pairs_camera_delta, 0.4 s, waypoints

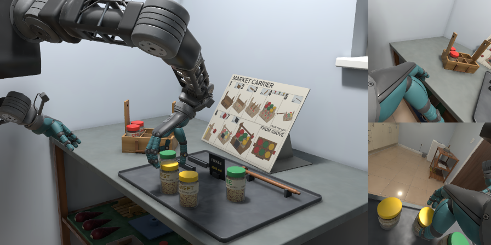R -41 109 1094, 6 99 8, -93 9 -35, 61, tips 15 9 125, 24 85 125, 6 85 125, -10 40 66. L -359 73 1279, 69 71 15, 11 10 -99, 96, tips 15 12 123, 21 -106 124, 4 -106 125, -13 -107 122. Base. Camera 474, 0 -97 -25

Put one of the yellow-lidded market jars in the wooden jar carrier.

R: position x=+0 y=+10 z=+3 rotation rx=+0.1 ry=+0.0 rz=-0.1 grip=-2 thumb thumb_x=+0 thumb_y=+2 thumb_z=+0 index index_x=+0 index_y=-2 index_z=+0 middle middle_x=+0 middle_y=-2 middle_z=+0 ring ring_x=+0 ring_y=+0 ring_z=-1 | L: position x=+0 y=+0 z=+0 | base forward=+0 left=+0 turn_left=+0.0
